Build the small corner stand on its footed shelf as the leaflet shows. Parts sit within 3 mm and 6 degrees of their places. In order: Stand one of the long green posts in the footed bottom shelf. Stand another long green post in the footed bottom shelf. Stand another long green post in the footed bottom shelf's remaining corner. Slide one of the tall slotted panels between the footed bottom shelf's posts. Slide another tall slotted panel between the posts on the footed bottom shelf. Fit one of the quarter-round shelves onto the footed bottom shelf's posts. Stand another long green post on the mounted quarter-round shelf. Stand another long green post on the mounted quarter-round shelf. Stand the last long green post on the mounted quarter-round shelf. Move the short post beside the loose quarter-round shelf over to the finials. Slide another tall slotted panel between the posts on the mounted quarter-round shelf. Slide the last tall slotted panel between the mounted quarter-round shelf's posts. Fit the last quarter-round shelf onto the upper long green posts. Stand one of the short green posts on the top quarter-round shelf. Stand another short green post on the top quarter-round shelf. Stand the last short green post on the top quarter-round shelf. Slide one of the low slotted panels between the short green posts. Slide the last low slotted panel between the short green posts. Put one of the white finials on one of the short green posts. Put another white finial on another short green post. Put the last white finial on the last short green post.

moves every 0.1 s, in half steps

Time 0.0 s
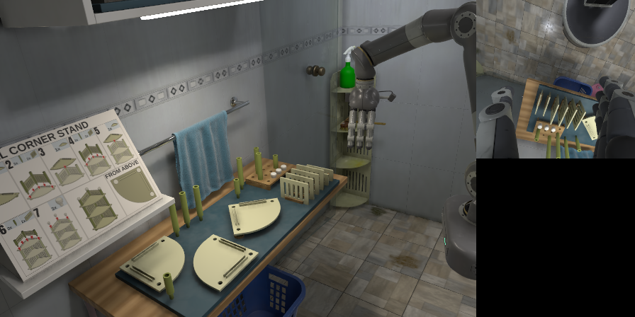C525 R604635577500600500461500408152t500408676i530590678m500590678r470590678e645536493

hold
Ri500503499r500503499
Ri500513494r500513494
Ri500520490r500520490
Ri500528482r500528482
Ri500522485r500522485
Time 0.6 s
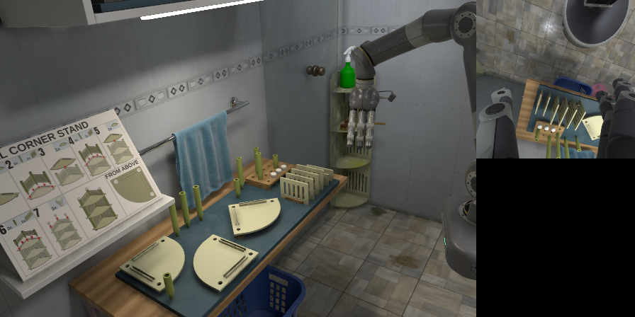C525 R604635577500600500461500408152t500407676i530614666m500590678r470614666e645536493

Ri500515489r500515489
Ri500507494r500507494
hold
Rt500501500m500499500
Rt500509500m500491500
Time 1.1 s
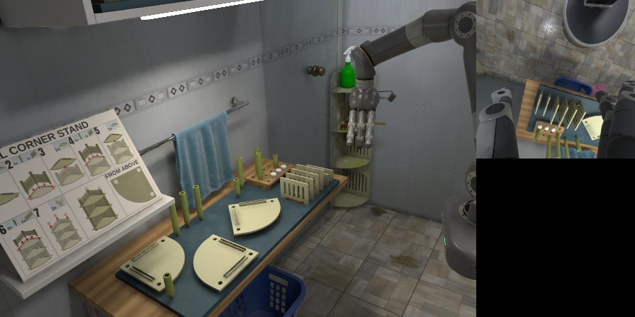C525 R604635577500600500461500408152t500408676i530621660m500589678r470621660e645536493

R500498500t500512500m500488500
Rt500511500m500489500
Rt500509499m500490499
Rt500508499m500489499
Rt500507499m500489499
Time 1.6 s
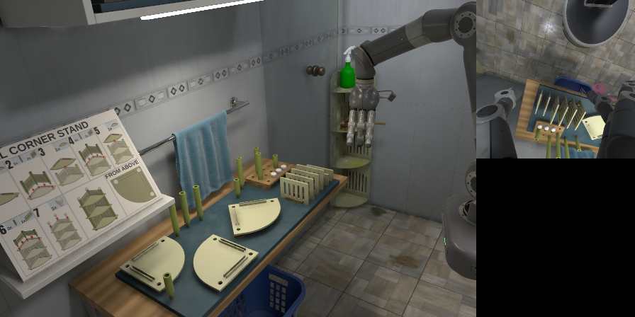C525 R604635577500600500461500408126t500423676i530621660m500572678r470621660e645536493

Rt500506500m500488500
R500496500t500507500m500487500
R500484500t500508500m500487500e500484500
R500466500t500509500m500488500e500466500
R500454500t500509500m500488500e500456500
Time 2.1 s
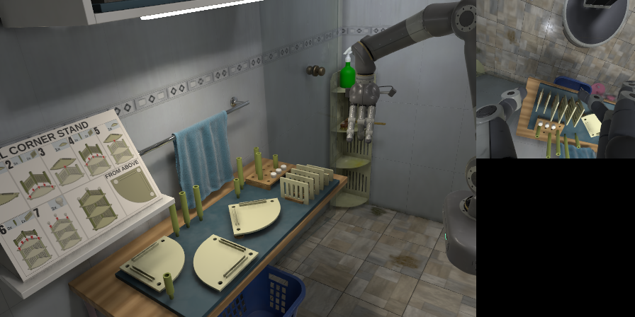C525 R604631577500600500461500408097t500433676i530621660m500553678r470621660e645532492

R500452500t500509500m500488500e500456498
R500452500t500509500m500488500e500458498
R500460500t500510500m500488500e500460500
R500476500t500510500m500488500e500466504
Rt500510500m500488500
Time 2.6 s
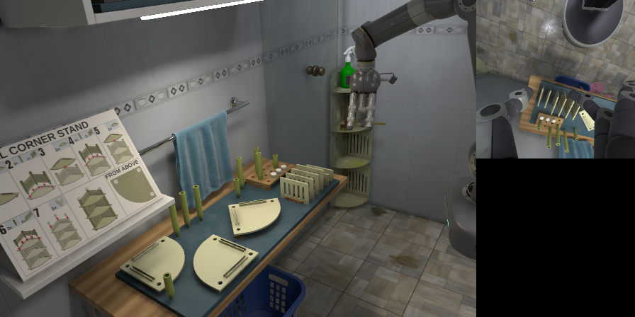C525 R604620577500600500462500408067t500445676i530621660m500536678r470621660e645521493

Rt500511500m500495500
Rt500512500m500495500
Rt500512500
Rt500512500
Rt500512500 B500500501
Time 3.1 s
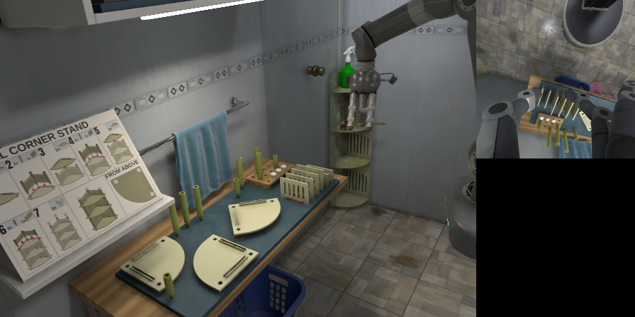C525 R604620577500600500461500408042t500462676i530621660m500528678r470621660e645521493

Rt500503499i500503497m500494499r500503497 B502500507
Rt500502499i500504497m500500501r500504497 B504500518
Rt500503499m500498499 B506500530
R498500498t500510498i500501499m500490497r500501499 B509500541
Rt500504500i500502498m500502500r500502498 B511501550
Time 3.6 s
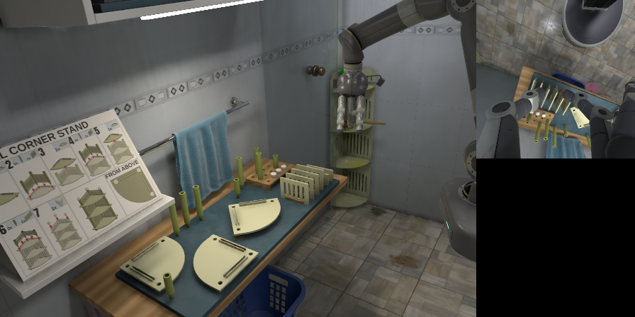C525 R589620571500600500471500404027t500470675i530623658m500521676r470623658e639521491

R496500498t500501501 B513501558
Rt500499501 B514501565
B516501571
B517501575
B517501577
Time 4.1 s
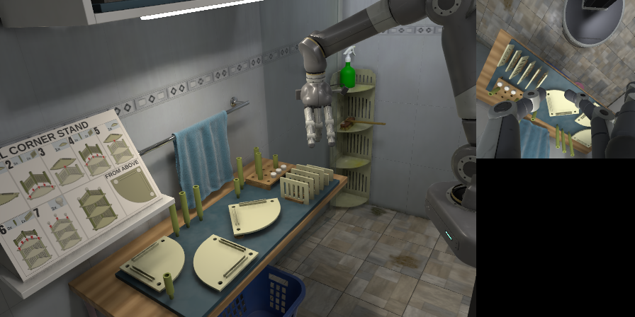C525 R553620548500600500497500400034t500470676i530625657m500527678r470625657e624521485

B517501578
B517501576
B516501574
B515501569
B514501563
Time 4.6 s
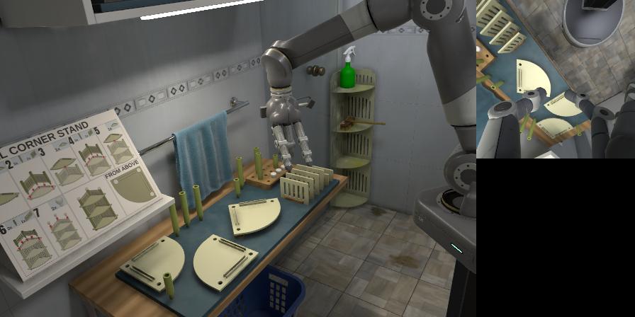C525 R526620518500600500523500403034t500470676i530625657m500527678r470625657e609521474

B512501555
B510501547
B508501537
B506500526
R500500502 B504500514
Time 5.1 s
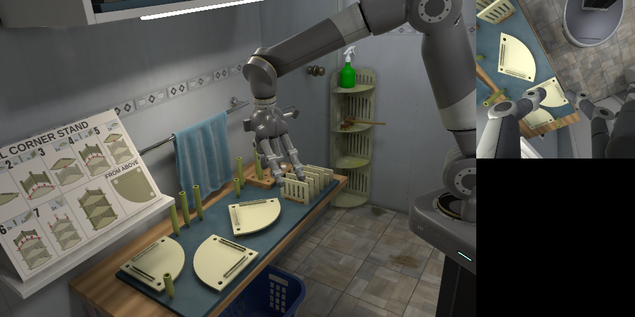C525 R513620495500600500538500408034t500470676i530625657m500527678r470625657e602521466

R502500504 B502500503
B502500492
B503500481
B506500469
R500500502 B509500458
